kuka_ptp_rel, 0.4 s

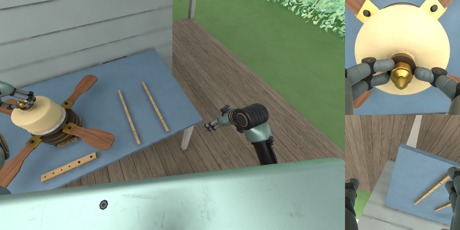R joints -16 20 136 20 -88 -115, 417 -253 221, 48 10 -87, -59 77 -23, 126, tips 0 -75 146, 12 74 147, -12 74 147. L joints 48 45 49 29 -104 -105, 530 623 289, 0 0 -100, -23 97 0, 29, tips 0 24 130, 12 -18 129, -12 -25 131. Torso joints 815. Base. Camera 120 -5 800, 50 -5 -87, -10 -99 0

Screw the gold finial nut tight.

R: PTP_REL {A1 -0.05, A2 0.02, A3 0.06, A4 0.00, A5 0.01, A6 0.03}
L: PTP_REL {A1 -0.64, A2 0.28, A3 0.83, A4 0.62, A5 0.16, A6 -45.25}
L: GRIP(14.0)
